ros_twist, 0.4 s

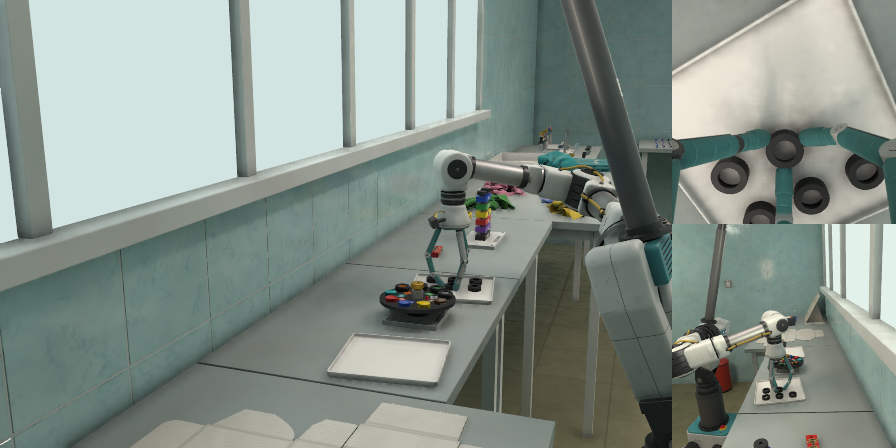R 562 -312 836, 0 0 -100, 75 -67 0, 28, tips 0 -20 199, 18 11 199, -18 11 199. Base. Camera -80 1295 1361, 51 -84 -21, -86 -51 -2

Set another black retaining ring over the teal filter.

twist: {linear: {x: 0.003, y: 0.018, z: 0.019}, angular: {x: 0.00, y: 0.00, z: 0.00}}
gripper: {position: 0.012}
thumb: {thumb_x: 0.000, thumb_y: 0.017, thumb_z: -0.008}
index: {index_x: -0.021, index_y: -0.011, index_z: -0.009}
middle: {middle_x: 0.021, middle_y: -0.012, middle_z: -0.009}
cmd_vel: {linear: {x: 0.000, y: 0.000}, angular: {z: 0.000}}
